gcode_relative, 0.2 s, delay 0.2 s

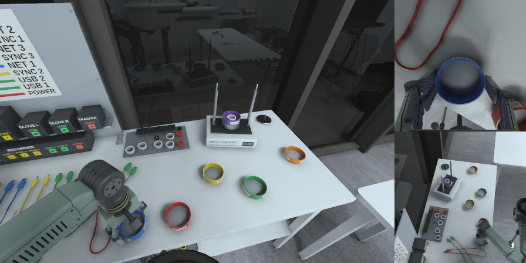R 478 139 788, 0 0 -100, 61 -79 0, 80. Base. Head -12 42. Camera 238 -17 1355, 73 -15 -67, -21 -98 0

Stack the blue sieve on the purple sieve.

G91 G1 X0.0 Y0.0 Z0.0 A0.0 B0.0 C0.0 S74.3
